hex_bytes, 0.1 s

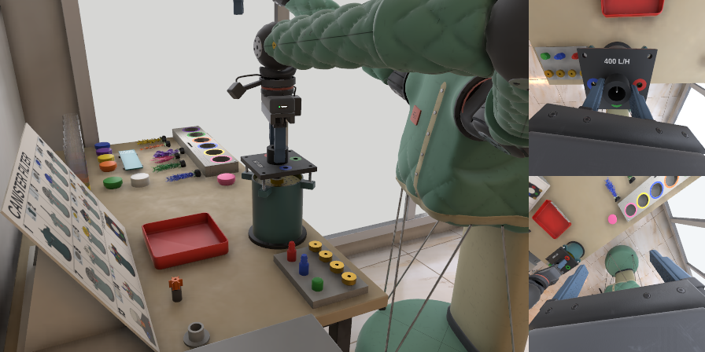R -63 22 1178, 0 100 0, -2 0 100, 110. L 23 290 861, 0 100 0, -16 0 99, 43. Base. Camera 481, 0 37 93, 100 1 0

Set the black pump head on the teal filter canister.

80080080080080080000080180C802800800800A7B800800800
